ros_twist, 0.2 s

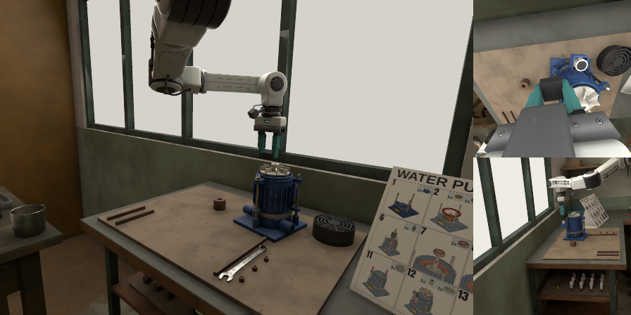R 709 207 222, 0 0 -100, 36 -93 0, 39. Base. Camera 114 -444 378, 57 80 -20, 82 -58 4

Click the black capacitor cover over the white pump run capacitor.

twist: {linear: {x: 0.103, y: -0.195, z: -0.081}, angular: {x: 0.02, y: 0.01, z: -0.50}}
gripper: {position: 0.001}
cmd_vel: {linear: {x: 0.000, y: 0.000}, angular: {z: 0.00}}
